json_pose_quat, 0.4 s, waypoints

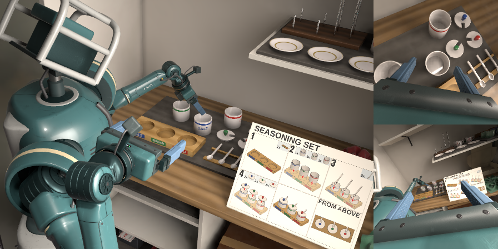R 278 -225 569, 45 88 -15, 88 -47 -11, 110. L 410 627 132, 54 16 -83, 29 -96 0, 87. Base. Camera 320 -978 1089, 2 84 -55, 100 0 4
{"right": {"position": [0.278, -0.225, 0.569], "rotation": [0.370, -0.668, -0.360, -0.536], "gripper": 0.110}, "left": {"position": [0.410, 0.627, 0.132], "rotation": [0.042, -0.945, -0.140, -0.292], "gripper": 0.087}, "base": [0.000, 0.000, 0.000]}

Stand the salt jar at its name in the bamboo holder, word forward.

{"left": {"position": [0.398, 0.604, 0.118], "rotation": [0.085, -0.906, -0.210, -0.357]}}
